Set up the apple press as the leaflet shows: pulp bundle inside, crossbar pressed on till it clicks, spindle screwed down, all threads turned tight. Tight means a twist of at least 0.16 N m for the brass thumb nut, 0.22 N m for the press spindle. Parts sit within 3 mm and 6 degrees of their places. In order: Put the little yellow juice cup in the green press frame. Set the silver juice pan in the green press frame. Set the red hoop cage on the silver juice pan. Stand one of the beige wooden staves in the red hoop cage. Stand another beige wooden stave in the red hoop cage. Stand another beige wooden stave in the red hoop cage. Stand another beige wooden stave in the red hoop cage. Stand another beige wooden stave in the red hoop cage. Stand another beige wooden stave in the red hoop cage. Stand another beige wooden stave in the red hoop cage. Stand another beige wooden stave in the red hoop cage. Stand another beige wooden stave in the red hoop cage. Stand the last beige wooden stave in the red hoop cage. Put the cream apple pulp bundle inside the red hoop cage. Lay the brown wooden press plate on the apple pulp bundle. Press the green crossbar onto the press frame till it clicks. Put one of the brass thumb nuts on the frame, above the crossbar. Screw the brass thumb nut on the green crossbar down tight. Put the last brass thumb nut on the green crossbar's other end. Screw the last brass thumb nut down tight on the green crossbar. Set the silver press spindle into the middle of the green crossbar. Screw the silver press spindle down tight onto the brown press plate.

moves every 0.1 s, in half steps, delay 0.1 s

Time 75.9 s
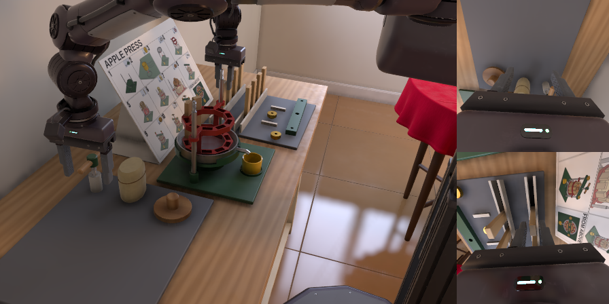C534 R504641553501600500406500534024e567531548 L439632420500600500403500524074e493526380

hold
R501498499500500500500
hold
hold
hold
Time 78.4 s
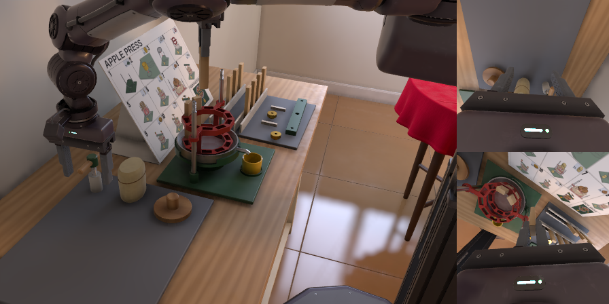C534 R490601513500600500471500596011e558509538 L439632419500600500403500524074e493526380

R519482441500536500500e491482481
R519504452500528500500e488502487
R515524467499520499500
R510536485499512499500
R504536496
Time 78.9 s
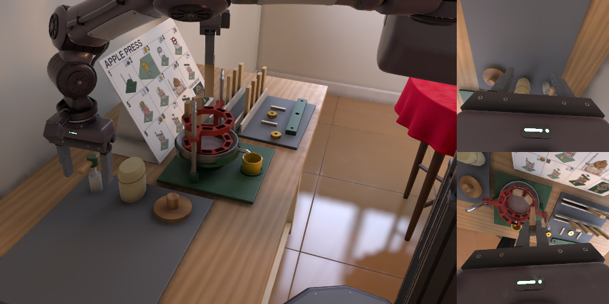C534 R494601500501600500498500600011e556507535 L439632419500600500403500524074e493526381

R504524502
R504510502
hold
R503500500
hold
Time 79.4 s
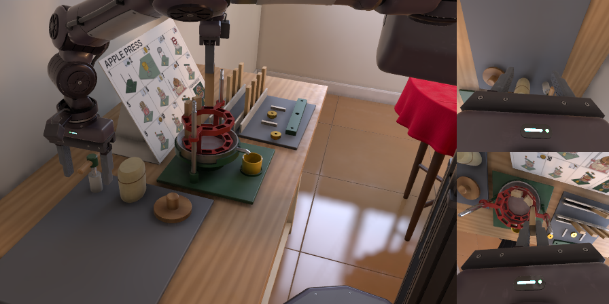C534 R494606500501600500499500600011e555510535 L439632420500600500403500524074e493526381

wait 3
R504498502
hold
R504498502
hold
hold
R503504500
R503510500
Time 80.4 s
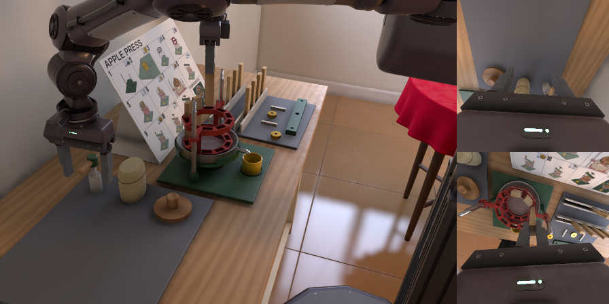C534 R494606500501600500498500600011e555510535 L439632419500600500403500524074e493526381

R504522502
R504534502500500503500
R503554500
R501568501500500500500
R504566502e485536484
